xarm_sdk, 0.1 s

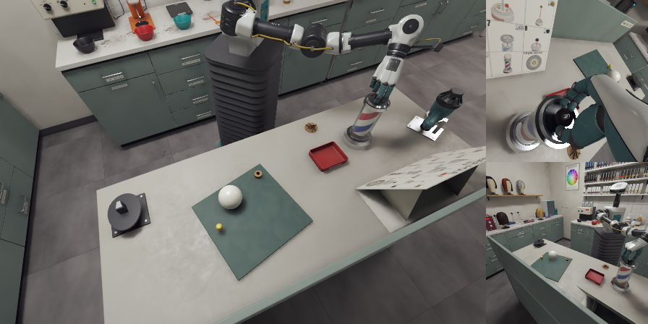R 644 -215 251, 1 0 -100, -4 -100 0, 31, tips 12 24 124, 24 70 125, 6 69 125, -10 42 56, -22 42 51. Base. Camera 502 -1049 841, -28 50 -82, 90 44 -4
arm.set_servo_cartesian([643.7, -214.6, 250.9, -180.0, -0.3, -2.3])
arm.set_gripper_position(271)
arm.move_thumb(12.5, 23.6, 124.0)
arm.move_index(23.9, 69.7, 125.0)
arm.move_middle(6.3, 68.7, 124.9)
arm.move_ring(-9.6, 41.7, 56.5)
arm.move_little(-21.8, 41.9, 51.1)
base.move(0.0, 0.0, 0.0)

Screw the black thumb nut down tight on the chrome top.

arm.set_servo_cartesian([643.1, -214.7, 250.0, -179.9, -0.3, 5.2])
arm.set_gripper_position(270)
arm.move_thumb(13.0, 23.8, 123.2)
arm.move_index(23.8, 69.7, 125.0)
arm.move_middle(6.3, 68.4, 124.8)
arm.move_ring(-9.8, 41.1, 57.1)
arm.move_little(-21.2, 41.1, 51.7)
base.move(0.0, 0.1, 0.0)
